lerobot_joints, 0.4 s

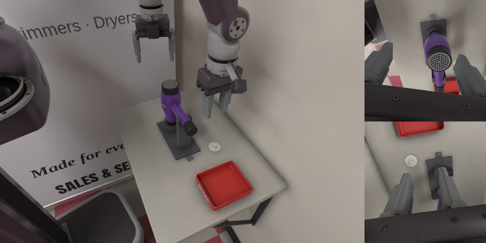R joints 14 42 18 90 -1 31 -93, 474 -297 254, -1 0 -100, -98 19 1, 40. L joints -28 44 9 88 0 39 -92, 462 -25 293, -1 1 -100, 87 -50 -1, 94. Torso joints 902. Base. Camera 149 -587 631, 43 57 -70, 80 -60 0
{"right_j1.pos": 14.5, "right_j2.pos": 41.6, "right_j3.pos": 17.8, "right_j4.pos": 90.2, "right_j5.pos": -0.6, "right_j6.pos": 30.7, "right_j7.pos": -93.0, "right_grip.pos": 43, "left_j1.pos": -28.0, "left_j2.pos": 44.2, "left_j3.pos": 9.0, "left_j4.pos": 88.0, "left_j5.pos": -0.1, "left_j6.pos": 39.4, "left_j7.pos": -91.8, "left_grip.pos": 100, "t1.pos": 902.1, "forward.pos": 0.0, "left.pos": 0.0, "turn_left.pos": 0.0}

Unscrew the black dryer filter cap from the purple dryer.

{"right_j1.pos": 14.5, "right_j2.pos": 41.4, "right_j3.pos": 17.9, "right_j4.pos": 90.4, "right_j5.pos": -0.7, "right_j6.pos": 30.5, "right_j7.pos": -92.8, "right_grip.pos": 43, "left_j1.pos": -32.4, "left_j2.pos": 52.5, "left_j3.pos": 7.8, "left_j4.pos": 78.4, "left_j5.pos": -0.3, "left_j6.pos": 41.5, "left_j7.pos": -136.3, "left_grip.pos": 100, "t1.pos": 902.1, "forward.pos": 0.0, "left.pos": 0.0, "turn_left.pos": 0.0}
